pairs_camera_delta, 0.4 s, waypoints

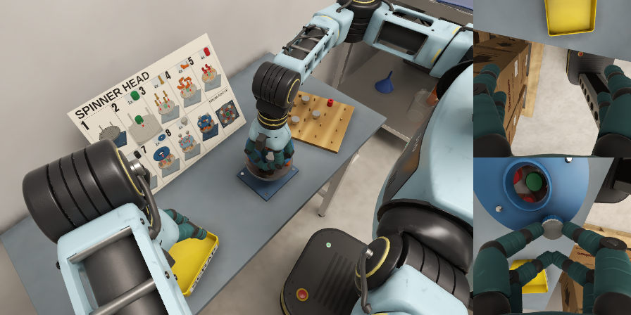R 72 7 691, 1 62 79, 85 41 -33, 17, tips 19 -16 129, 19 17 131, -19 5 126, -19 -4 126. L -107 151 416, 5 56 82, 57 -69 44, 112, tips 19 66 131, 19 -66 131, -19 -66 131, -19 66 131. Base. Camera 739, -5 -56 -82

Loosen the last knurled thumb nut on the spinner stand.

R: position x=+18 y=+0 z=-2 rotation rx=-2.9 ry=-33.9 rz=-49.6 grip=-15 thumb thumb_x=+0 thumb_y=+35 thumb_z=-23 index index_x=+0 index_y=-50 index_z=-46 middle middle_x=+0 middle_y=-36 middle_z=-33 ring ring_x=+0 ring_y=+36 ring_z=-34 | L: position x=+0 y=+0 z=+0 | base forward=+0 left=+0 turn_left=+0.0
